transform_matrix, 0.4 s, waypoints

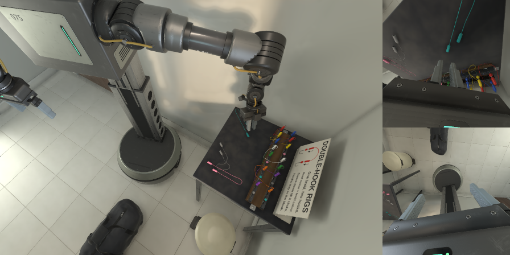R 313 -47 1188, 0 0 -100, 0 -100 0, 110. L 4 712 864, 29 17 -94, -52 86 0, 18. Base. Camera 524 557 1689, -47 -15 -87, -25 97 -3
right matrix: 1.000 -0.001 0.000 0.313 -0.001 -1.000 0.000 -0.047 0.000 0.000 -1.000 1.188; gripper: 0.110
left matrix: -0.804 -0.518 0.291 0.004 -0.489 0.855 0.173 0.712 -0.339 -0.003 -0.941 0.864; gripper: 0.018
base: 0.000 0.000 0.000

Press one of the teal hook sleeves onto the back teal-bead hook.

left matrix: -0.805 -0.517 0.291 0.004 -0.487 0.856 0.175 0.713 -0.339 -0.001 -0.941 0.848
